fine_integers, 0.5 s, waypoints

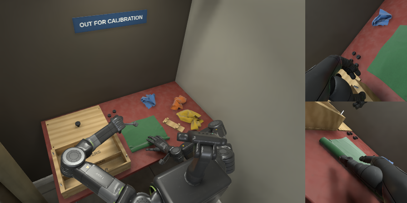R 395 -98 856, 37 6 -93, 91 19 38, 43, tips 77 73 94, 25 127 113, 5 136 116, -16 108 119, -38 109 96. L 551 91 1006, 8 0 -100, -92 37 -8, 37, tips 15 -21 124, 24 -73 126, 6 -73 126, -10 -40 66, -21 -39 60. Base. Camera -194 369 2026, 60 -40 -69, -49 -87 9
39480,-9754,85643,18054,22084,4132,4313,7703,7321,9421,2529,12669,11322,514,13598,11563,-1601,10760,11855,-3806,10943,9611,55110,9057,100602,-17173,25472,-743,3703,1518,-2079,12403,2408,-7288,12550,644,-7274,12558,-981,-3996,6626,-2125,-3922,5956,0,0,0

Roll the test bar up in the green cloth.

39306,-9656,85643,18054,22084,4137,9600,1115,-2402,11750,2372,10561,12421,659,10658,12501,-1012,3963,6778,-2044,3913,6034,54935,9155,100602,-17275,25500,-670,3711,1528,-2105,12405,2405,-7246,12548,640,-7232,12554,-986,-4001,6570,-2068,-3885,5879,-27,-17,3
